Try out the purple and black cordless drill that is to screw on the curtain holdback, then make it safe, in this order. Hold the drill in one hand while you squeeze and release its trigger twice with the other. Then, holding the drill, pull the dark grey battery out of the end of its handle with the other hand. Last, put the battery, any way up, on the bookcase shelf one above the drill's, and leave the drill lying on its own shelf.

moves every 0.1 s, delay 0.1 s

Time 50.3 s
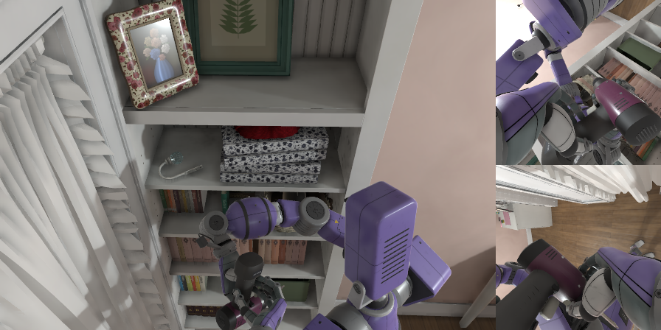C543 R500724366575498434472590466042t515521624i523580625m505576626r490543555e541717428 L497700360449515585417465456037t517486625i526434626m504434626r488430622e531728262

R500498500 Lt501501500i504498500m501498500r500497500
Lt501501500i502498500m500497500r500497500
Lt499501500i500492500m500493500r500494500
Lt498504500i496486500m499488500r500489500
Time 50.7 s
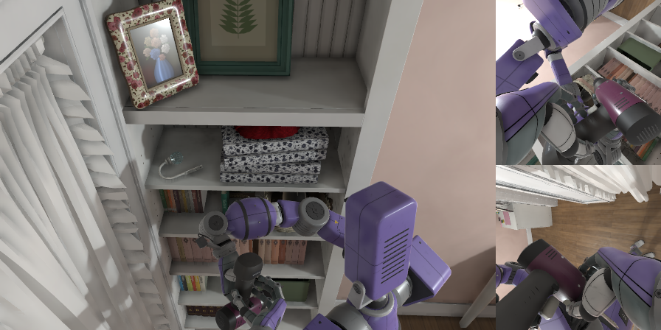C543 R500724366575498434472590466042t515521624i523580625m505576626r490543555e541717428 L497700360449515585417465457042t518488625i530431625m505430626r488426622e530728262

Lt498503499i493483499r500491500
Lt498499499i493488499r500496500
L500499500t499497500i495498500
L497499501499504499500i498503500
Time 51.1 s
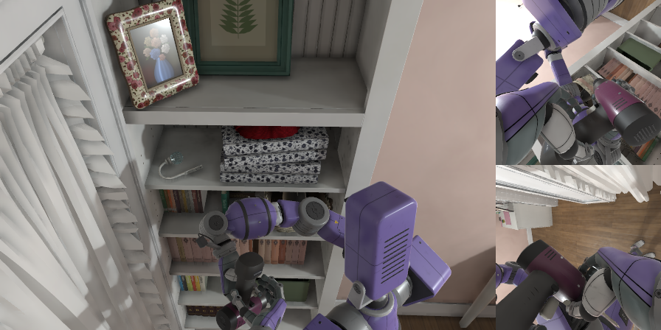C543 R500724366575498434472590466042t515521624i523580625m505576626r490543555e541717428 L497700360449515585417465457056t515489624i522415625m504420626r488418622e530728262

L494499503497509497500i499504501
L493499504497511496500t500499500
L493499503497509497500
L496499502498505498500i500501500
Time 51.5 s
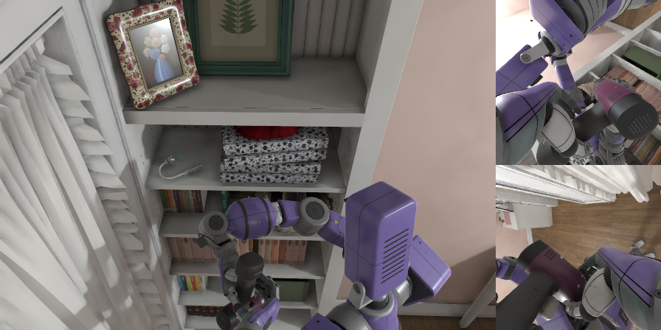C543 R500724366575498434472590466042t515521624i523580625m505576626r490543555e541717428 L495700362462521590410467470053t515487625i521419626m504420626r488418622e521725265

Rt501540485 L500499501499502499500
hold
hold
L500500499501498500500
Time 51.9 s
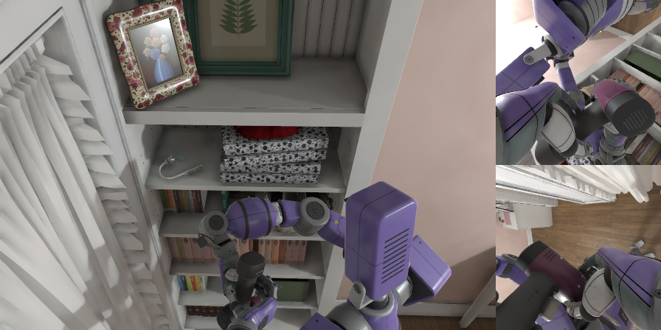C543 R500724366575498434472590466042t513521624i523580625m505576626r490543555e541717428 L495700362464522591410468472052t515487624i521420626m504420626r488418622e519725265

L501499498502496500500t500497500i500503500m500503500r500503500
Lt500495500i500505500m500506500r500505500
L501499500500499500500i500505500r499500500
Lt500496500i500505500m500506500
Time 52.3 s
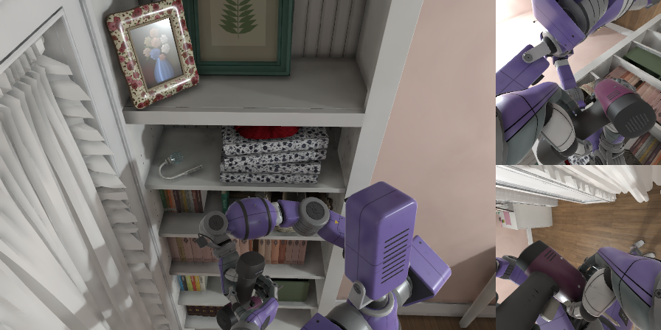C543 R500724366575498434472590466042t514521624i523580625m505576626r490543555e541717428 L495700361461520590411468468044t515483625i521424626m504424626r488421622e521725265

L500500500t500496500i500506500m500501500
Lt500496500i500501500m500500499r500499500
Lt499500500i500502500m500502499
Lt501484497i500511498m500508498r501503500
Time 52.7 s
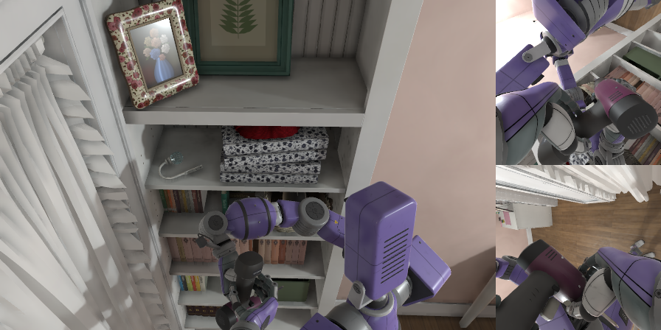C543 R500724366575498434472590466042t514521624i523580625m505576626r490543555e541717428 L495700361461521590411468468041t515481625i521425626m504425625r487419622e522725265

Lt503467489i499521494m500513496r501505499
Lt505456481i499527491m500515495r500507499
Li499527491m500515495r500507499
Lt505457482i499528491m500517495
hold
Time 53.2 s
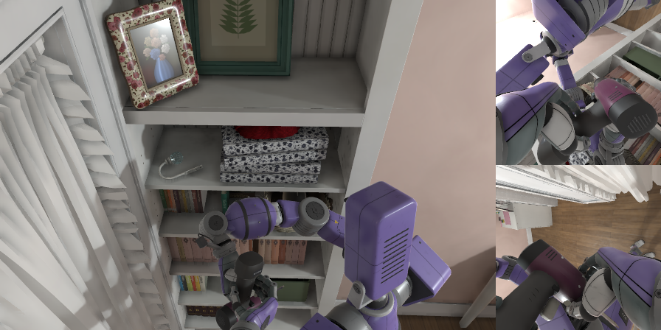C543 R500724366575498434472590466042t514521624i523580625m505576626r490543555e541717428 L495700361460521590411468468036t515478624i521427625m504427625r488423621e522725265

Lt505457481r500506499
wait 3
L501499500
hold
hold
R500500500t500521495i500485498m501486496 L501499500
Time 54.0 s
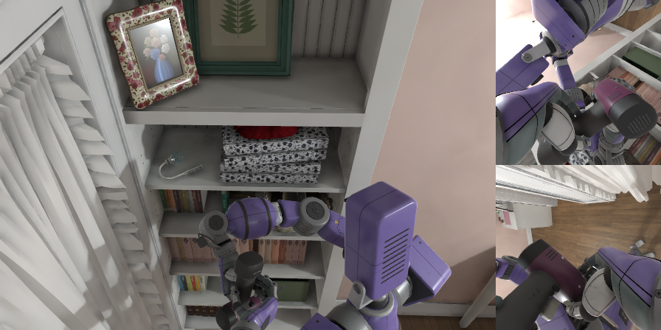C543 R500724366575498434472590466042t514520624i523580625m505576626r490543555e541717428 L495700361460521589411468468036t515478624i520427625m503428625r487423621e522725265

Rt500501500i500500501m500499500
Rt500499500i500501500m500501500
R500500500500500500500t500499500i500501500m499501500
R500500500t500499500i500501500m500501500
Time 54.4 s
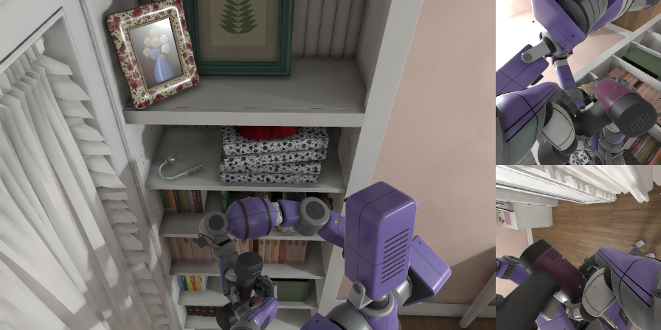C543 R500724366575498434472590465048t513518624i523582626m505578626r490543555e541717428 L495700361460521589411468468036t517478624i520427625m503428625r487424621e522725265

Rt501498500i500502500m500502500 Lt502457481m501515495
Rt502490499i500508499m501508499r500498504
Rt503483499i501513499m501513499r500497506
Rt502484500r500498507
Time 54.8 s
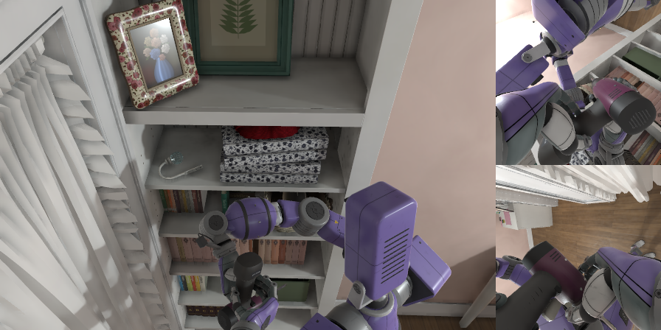C543 R500724366575498434472590466065t515508624i523590625m505586625r490541559e541717428 L495700362461521590411468468036t518478624i520427626m504428625r487425621e522725265

Rt501493501i501504500m501505500r500499506
Rt500501500i500498500r500500504 Lt499457481i500529490
Rt500503500i500496500r500500503
Ri500496500
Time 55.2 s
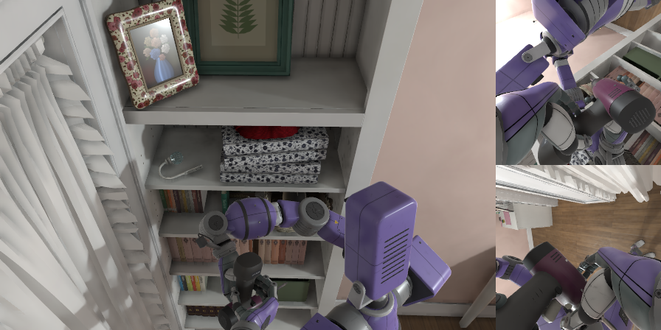C543 R500724366575498434472590466075t515502624i524593625m506591625r490540565e541717428 L495700362461521590411468468036t518478624i520427626m504428625r487425621e522725265

hold
hold
R499499503503501500500t500498500i500502500m500503500 L503497498500501503500
R497497507506503500500 L505497496500503506500t498457481
R497496509508505499500m500502500 L507497495499506509500
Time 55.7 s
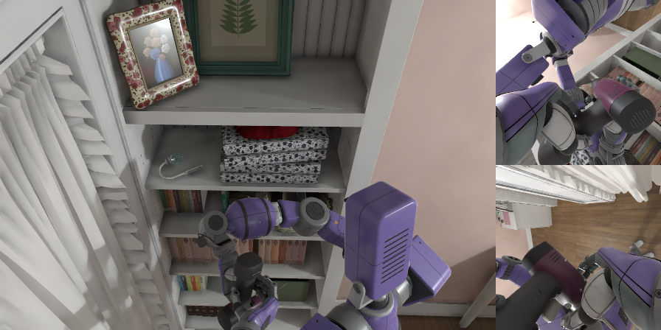C543 R499723367575500433472591469075t515502624i524592625m506592625r490541566e542716428 L496700361461519590411466469036t518478624i521427626m504428625r487425621e521726264

R497495511509507499500 L508498495499507511500
R497493512510507498500 L508499496499507512500
R497492511510507497500 L507499497499506513500
R498492510510507497500 L505500497500506513500
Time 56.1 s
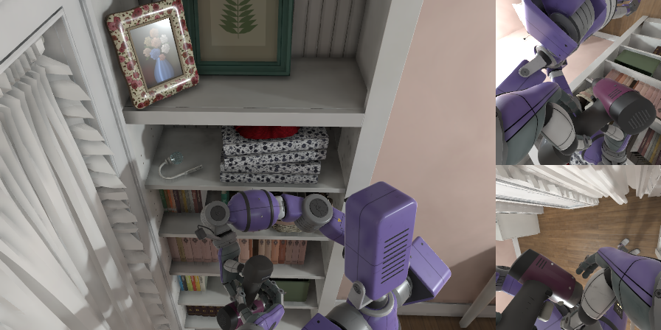C543 R498721371568508427472595485077t515501624i524593625m506593625r490541566e543711427 L499699359467515593416451479036t517478624i520427626m504428625r487424621e519728265

R499492510509507497500 L504502497500507513500
R500492509509508496500 L504503499500506513500t497457481
R500491508509508496500 L504504500499506514500
R500490507508508496500 L504504500500506514500
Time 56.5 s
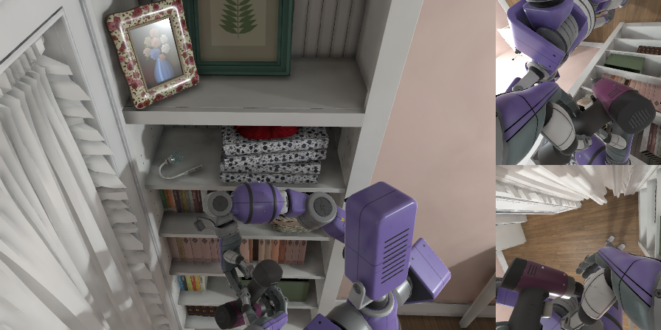C543 R497718375559515421477597501077t515501624i524593625m506593625r490541566e545707426 L501701359474509596426434486036t517478624i520427626m504428625r487424621e516731265

R500491506507508495500 L503504500500506514500
R500491505507508495500 L502505500500506514500
R500492504506507496500 L501505501499505514500
R500492503504508496500 L502505502499505515500
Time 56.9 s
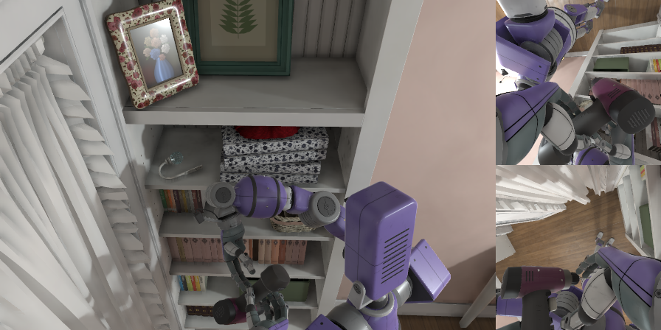C543 R496714378551521416484598514077t515501624i524593625m506593625r490541566e546704424 L502703359481505598440420493036t517478624i520426626m503427625r487424621e513733266

R500492502503508496500 L503505502498506515500
R501492502503508496500 L502505502498506515500t496458481r501505499
R501493501503508496500 L502505502498506516500
R501493501503508497500 L503505502499505516500
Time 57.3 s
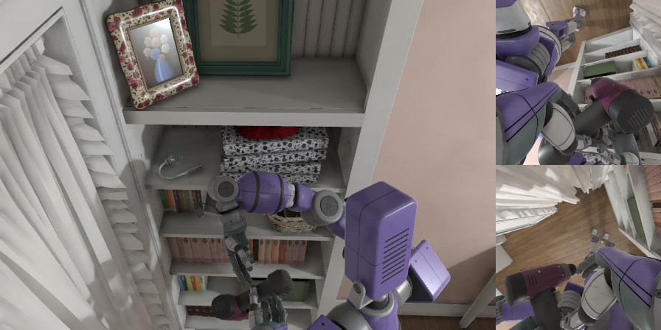C543 R496711378541522412492597521077t515501624i524593625m506593625r490541566e548701424 L503706360489504599459409499036t517477624i520426626m503427625r487424621e509735267

R502493501503508498500 L504504503499505516500
R502493500503508499500 L504503503499506516500
R502493500503507499500 L504503503499506516500
R502494500503507500500 L505503502500505517500
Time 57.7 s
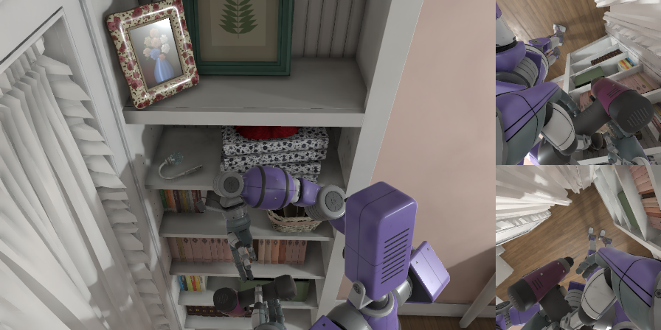C543 R496708378531525408498596526077t515501624i524593625m506593625r490541566e551698426 L505708361497505600481402504036t517477624i520426626m503427625r487424621e507736268

R503496500503507501500 L506502502501505517500t495459482m502516495
R503497500503507502500 L506500502501505515500
R502499500502505501500 L505500501500504512500
R500499500501503501500 L503500500500502507500
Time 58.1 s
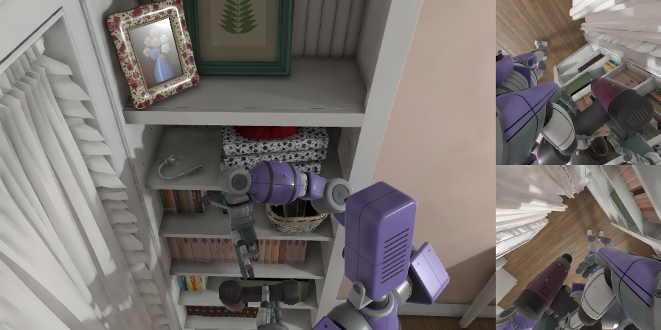C543 R496707378521530407499595530077t515501624i524593625m506593625r490541566e556694429 L508710362503504600503400504036t516477624i520426626m504427625r487424621e505737269

L500499500
hold
R501500500 L500498500501500502500
Lt494459482
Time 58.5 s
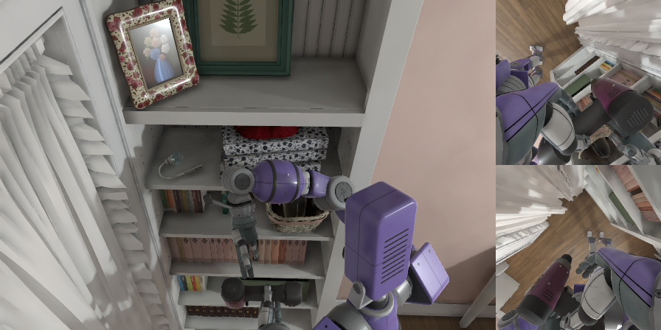C543 R496707378520530407500595531077t515501624i524593625m506593625r490541566e556694429 L508710362504504600506400504036t516477624i520426626m504427625r487424621e505738269

hold
hold
hold
L500499500
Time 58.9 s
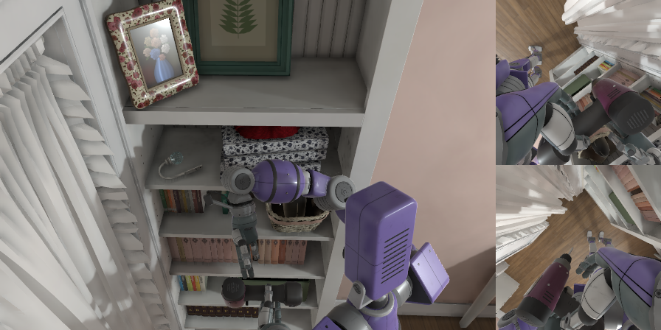C543 R496707378520530407499595531077t515501624i524593625m506593625r490541566e556694429 L508710362504504600507400504036t515477624i520426626m504427625r487423621e505738269

hold
hold
R495503494499501500500t500501500i500499500m500499500 L493499500
R490507488498501500500 L486499500
R490509481498501500500 L483499500
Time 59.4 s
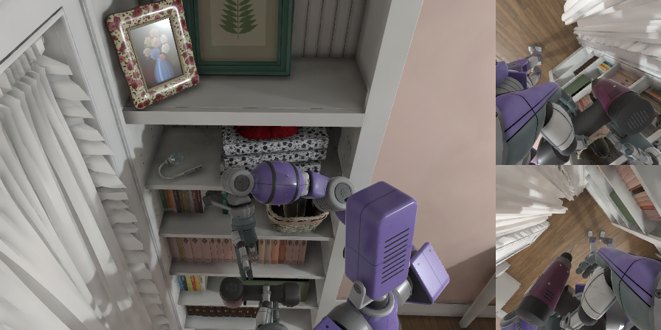C543 R494708376519529406500596530076t515501624i524592625m506593625r490541566e555695428 L505710362504504600507400504036t515477624i520426626m504427625r487423621e505738269

R492510476498501500500m500499500 L485498500
R498508478 L493498500
R502505483 L499499500
R503501491
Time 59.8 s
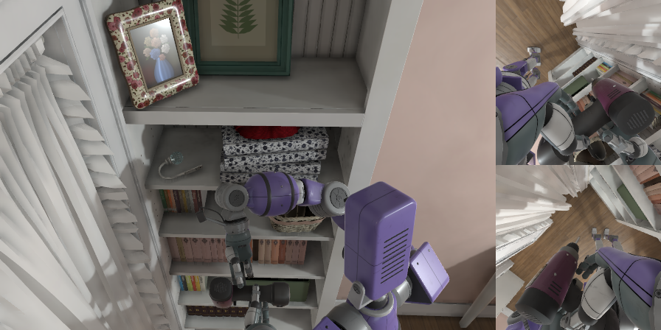C543 R492711367518527406500596528075t515501624i524592625m506592625r490541566e553696426 L501710362504504600507400504036t515477624i520426626m504427626r487423621e504739269

hold
R500500500
Rt500505500i500496500m500497500
Rt500510500i500491500m500492500
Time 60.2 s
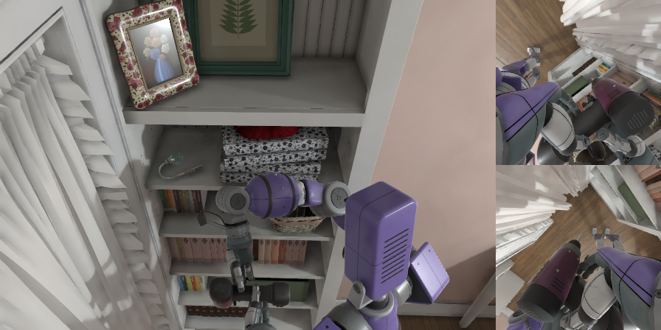C543 R492712366518527406500596528074t515502624i524591625m506591625r490541566e553695425 L500710362504504600507400504036t515477624i520426626m504427626r487423621e504739269

Rt500514500i500487500m500488500 L501498500
Rt500513500i500487500m500488500
Rt499500500i500499500m500499500
Rt501516498i499494499m500495498r500500499
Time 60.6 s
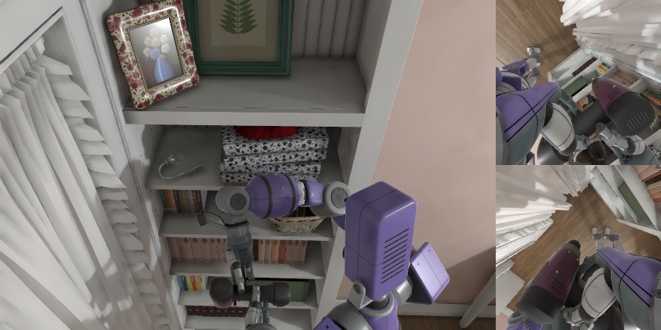C543 R492712366518527406500596528054t515512624i524581625m506581626r490541566e553696425 L501710362504504600507400504036t514477624i520426626m504426626r487423621e504738269

Rt503534492i499486498m500487496r500500497
Rt504545486i498478496m499479494
Rt502531492i499486498m500487497
Rt500509499i500497500m500497500r500500501
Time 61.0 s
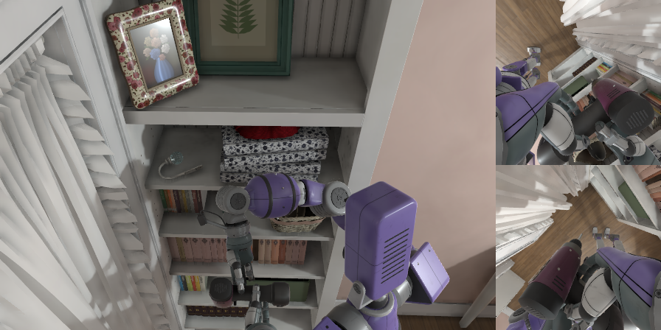C543 R492711366518527405500596527046t516518624i523578625m506578624r490541563e553695425 L501710362504504600506400504036t515477624i520425626m504426626r487423621e504739269

Rt500496500i500503500m500503500r500500502
Rt500496500i500504500m500504500
Rt500497500i500503500m500504500
Rt500499500i500502500m500502500
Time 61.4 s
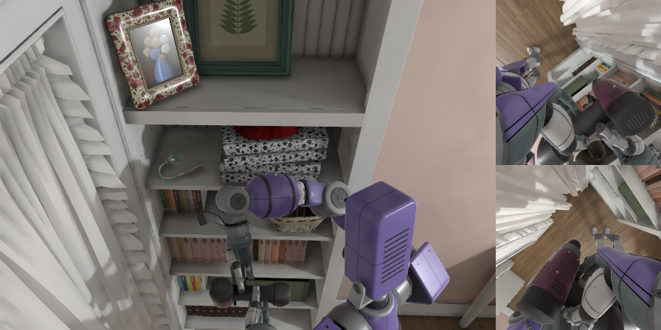C543 R492712366518527406500596528057t515511624i523584625m506584625r490541565e553696425 L501710362504504600507400504036t514477624i520426626m504426626r487423621e504739269

Rt500495500i500504500m500505500
Rt500490500i500508500m500509500r500500501
Rt500492500i501508500m500507500
Rt500496500i501504500m500502500
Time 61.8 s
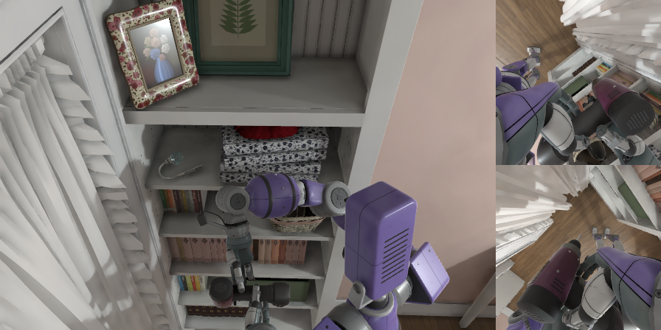C543 R492711366518527406500596528073t515503624i523591625m506592625r490541566e553695425 L501710362504504600507400504036t514477624i520426626m504426626r487423621e504738269

Rt500505500i500495500m500496500
Rt500511500i500489500m500490500
Rt500513500i500487500m500488500
Rt500512500i500488500m500488500
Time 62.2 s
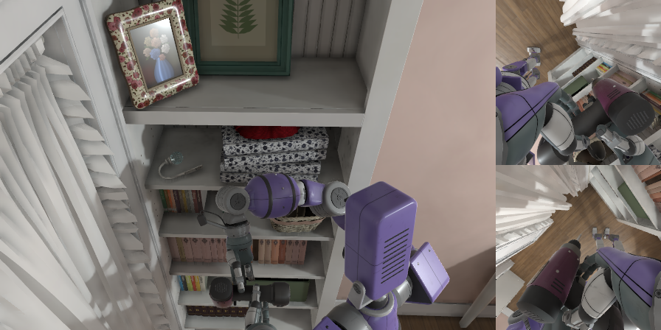C543 R492712366518527406500596528057t515512624i524583625m506584625r490541566e553695425 L501710362504504600507400504036t514477624i520426626m504426626r487423621e504738269

Rt500506500i500497500m500498500
Rt502524496i499491499m500492498r500500498
Rt503541488i498483497m499485495r500500497
Rt504544485i498479496m499481494
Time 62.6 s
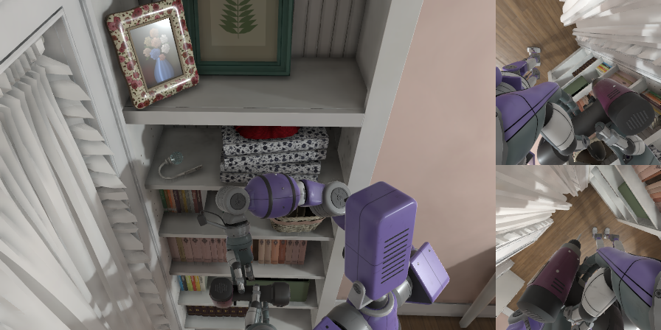C543 R492711366518527405500596527046t516518624i523579625m506579624r490541564e553695425 L501710362504504600506400504036t515476624i520425626m504426626r487423621e504738269

Rt502531492i499485498m500487497
Rt501510499i500495500m500496500r500500501
Rt500498500i500501500m500501500
Rt500498500i500502500m500502500
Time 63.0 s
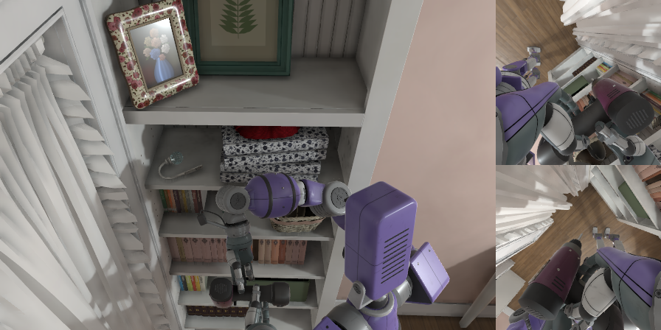C543 R492711366518527405500596527049t515515625i523579625m506579625r490541564e553695425 L501710362504504600506400504036t514477624i520425626m504426626r487423621e505739269

Rt500498500i500502500m500502500r500500501
Rt501500500i500501500m500501500
Rt501496500i500504500m500504500
Rt500490500i500510500m500510500r500500501
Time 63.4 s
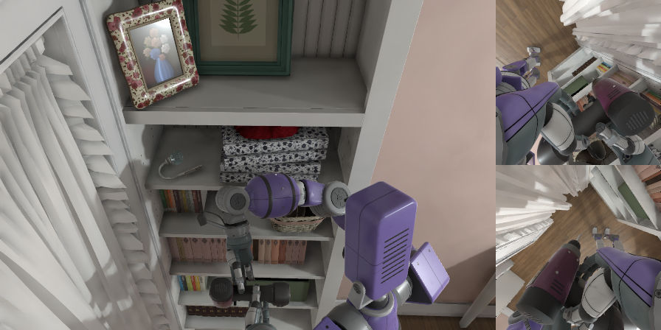C543 R492712366518527406500596528058t515511625i523584625m506584625r490541565e553696425 L501710362504504600507400504036t514477624i520426626m504426626r487423621e504738269

Rt500490500i500510500m500511500
Rt500494500i501505500m500505500 Lt497460483i501531490
Rt500499500m500499500r500500501
Ri500498500
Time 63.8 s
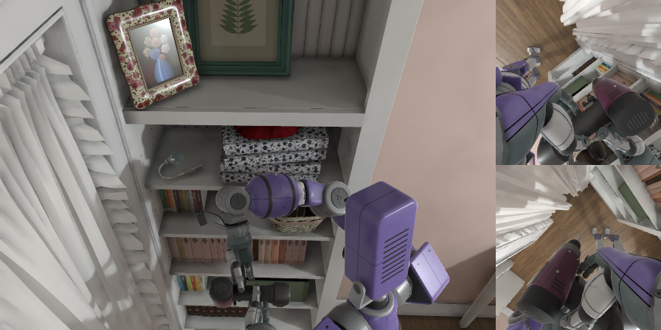C543 R492711366518527406500596528076t515502625i524592625m506593625r490541566e553695425 L501710362504504600507400504036t514477624i523426626m505426626r488422621e504738269

hold
Li498529490m500517495
hold
R500499502500500501500t500499500i500501500m500501500
R498495512501500502500
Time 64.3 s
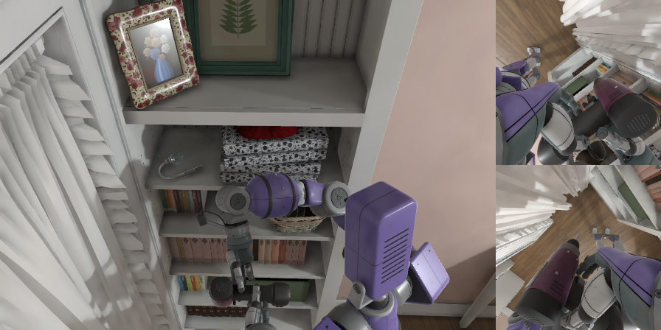C543 R492711366518527406500596528074t515502625i523591625m506591625r490541566e553695426 L501710362504504600507400504036t514477624i523426626m505426626r488422621e504738269

R496491522501500503500 L499498500500499501500t498459482
R496488524502503503500 L494499502501496499500
R498486521503507502500t500498500i500502500m500502500 L488500504503492496500
R499486516504509501500 L484501505504489494500
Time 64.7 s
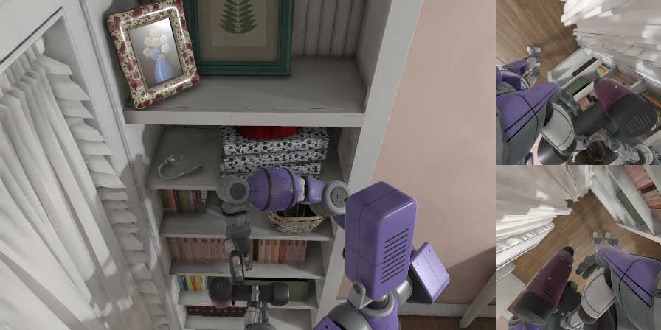C543 R490707375514530406497595530075t515502625i524592625m506592625r490541566e555694427 L498710363500503600504400503036t514477624i523426626m505426626r488422621e506738268

R499488512504510500500 L481501505505487492500
R498489512505512500500 L478501505506486492500
R497491513506512501500 L478502506506486492500t499459483
R496492514507512502500 L478502507506486492500
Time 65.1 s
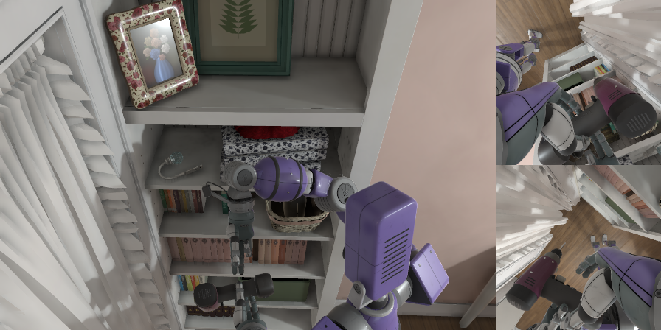C543 R489703380498537407502593537079t515500625i524594625m506594625r490541566e558690427 L489711365480497598491401495036t515477624i523426626m505426626r488422621e510737267

R495492515507512503500 L479501506506487493500
R493493515507512504500e507494501 L478500506506486493500
R491495515507512504500 L477500507506486492500
R489497514507511504500 L477501507505486492500
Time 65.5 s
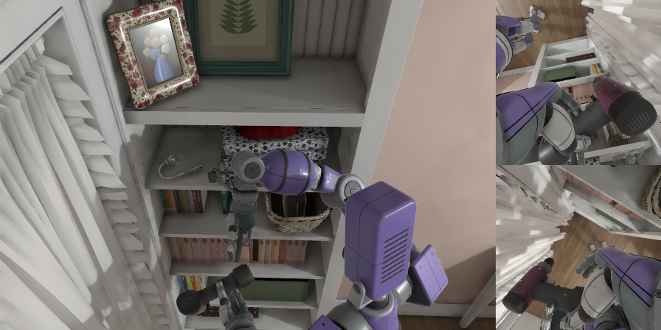C543 R485700387481546413505589546079t515500625i524594625m506594625r490541566e561688427 L478712368460493591480404483036t515477624i523426626m505426626r488422621e512734266

R488496511508511505500e502497497 L477500507505486492500
R486498507508511506500 L478500507505486493500
R485498504508511507500 L477500507506486493500
R486499497507509508500 L479498506507487494500
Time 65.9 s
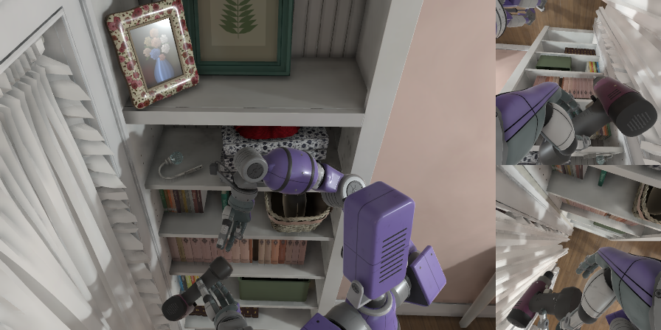C543 R479699392463553424507584555079t515500625i524594625m506594625r490541566e562686424 L467713371441493580472409471036t516477624i523426626m505426626r488423621e511728268

R486505491507508507500t500501500i500499500m500499500e500497495 L482500506506489495500
R486510485504505504500t500505500i500498500m500497500r500500499 L490500504503493498500t499459482i497529490e495492502
R486513482501502502500t500501500m500498500r500499500 L497498501e496498501
R488513485t500505500i500497500m500497500 Le499500501
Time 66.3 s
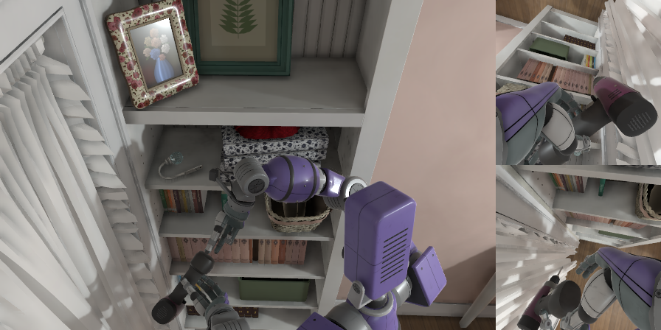C543 R472702387452555432505580560075t515502625i523592625m506592625r490540566e560686420 L460713373430492571470413460036t516477624i522426625m505426626r488423621e510725268

R493509490t500499500i500499500m500501500
R498504495m500501500
Ri500501500r500501500
R501500500 L501498500499500500500
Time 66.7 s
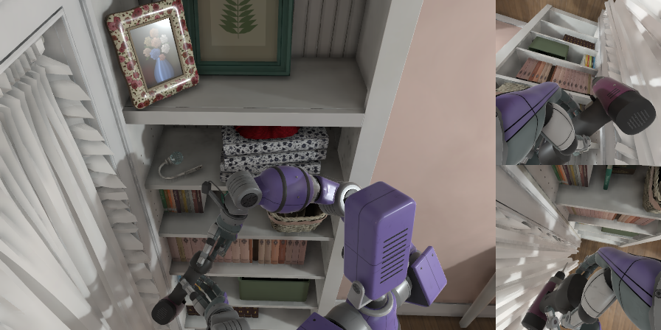C543 R469705384451555432505580560074t515502625i523591625m506592625r490540566e558687419 L460713372430492571470413460036t516477624i521426625m504427626r488423621e510725269

Rt500502500i500498500m500497500
Rt500504500i500495500m500495500
Rm500495500
Rt500504500i500495500m500495500
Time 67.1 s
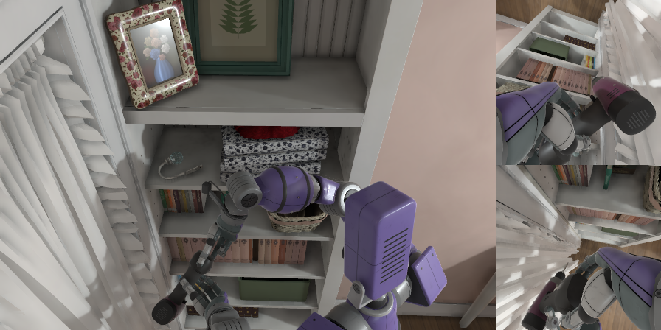C543 R469705384451555432505580560069t515504625i523588625m506588625r490541566e558688419 L460713372430493571469413461036t516477624i521426625m504427626r488423621e510724269

Rt500504500i500495500m500495500
Ri500495500m500495500
Rt500504500i500495500m500495500
Rt500504500i500495500m500495500
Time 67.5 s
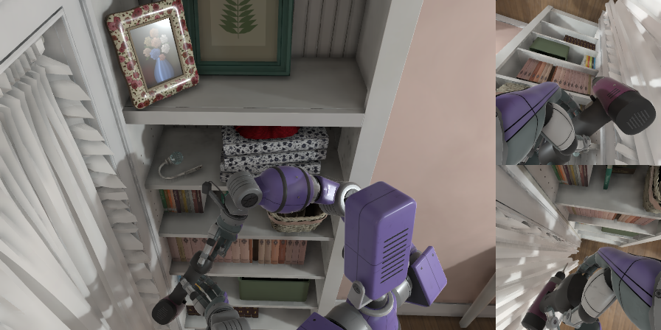C543 R469705384451555432505580560059t515508625i523582625m506582625r490541566e558688419 L460713372430493571469413461036t516477624i521426625m504427626r488423621e510724269

Rt500499500i501500500m500495500
Rt501516499i500493499m500493499r500500499
Rt502535493i499484497m500486496r500500497
Rt504548486i498477495m499479493
